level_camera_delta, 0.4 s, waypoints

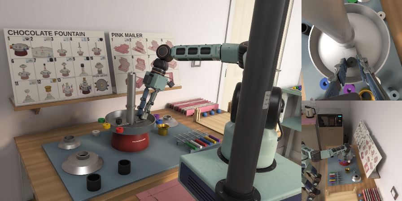R -18 375 1031, -32 92 -23, -58 0 81, 29. Base. Camera 1358, 1 29 96, 100 -5 0

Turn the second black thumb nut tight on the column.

R506500505500500500500 B500500500
